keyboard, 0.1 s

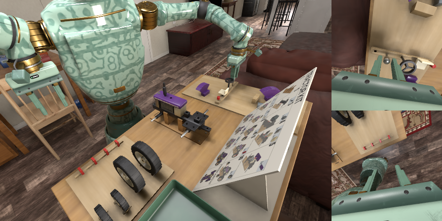R -365 266 402, 1 100 0, -77 0 -64, 47. L 315 423 781, 0 100 0, -65 0 -76, 26. Base. Camera 498, -6 61 79, 100 9 0

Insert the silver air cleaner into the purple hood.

L> f2
